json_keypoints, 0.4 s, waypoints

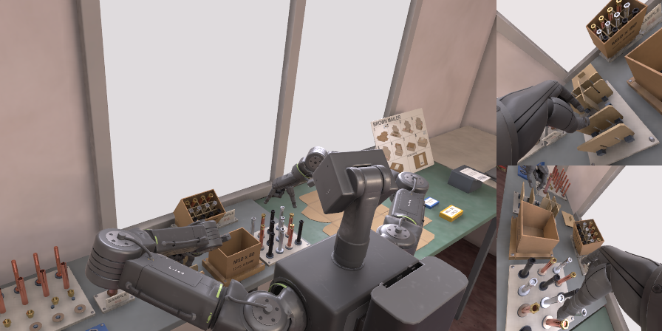R 526 -260 171, 0 0 -100, 71 70 0, 60, tips 13 -11 103, 13 88 104, 5 37 62, -9 34 56, -18 33 50. L 499 123 107, 8 1 -100, -99 -10 -8, 5, tips 13 -27 105, 13 -52 106, 6 -37 62, -8 -34 55, -18 -33 50. Base. Camera -349 621 952, 68 -57 -46, -61 -79 8
{"right": {"points": [525.4, -259.9, 291.1, 497.6, -287.9, 171.0, 554.5, -231.5, 171.3], "thumb": [12.7, -10.6, 103.2], "index": [12.6, 87.6, 104.3], "middle": [5.0, 36.6, 62.4], "ring": [-8.5, 33.5, 56.1], "little": [-18.2, 32.5, 50.3]}, "left": {"points": [489.6, 121.8, 226.5, 487.1, 121.6, 105.9, 511.6, 124.1, 107.9], "thumb": [12.5, -27.3, 104.8], "index": [12.8, -52.3, 105.9], "middle": [5.6, -36.9, 62.1], "ring": [-8.1, -34.0, 55.1], "little": [-17.6, -32.8, 49.8]}, "base": [0.0, 0.0, 0.000]}

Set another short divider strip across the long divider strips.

{"right": {"points": [525.5, -259.8, 291.2, 497.9, -287.5, 171.0, 554.3, -231.5, 171.4], "thumb": [12.5, -10.3, 103.3], "index": [13.0, 89.0, 104.2], "middle": [5.0, 36.4, 62.6], "ring": [-8.6, 33.6, 56.0], "little": [-18.0, 33.0, 50.8]}, "left": {"points": [489.6, 124.0, 186.3, 487.1, 123.8, 65.7, 511.4, 126.3, 67.6], "thumb": [12.5, -27.4, 104.8], "middle": [5.5, -36.1, 61.5], "ring": [-8.1, -33.8, 54.4], "little": [-17.4, -32.8, 49.9]}}
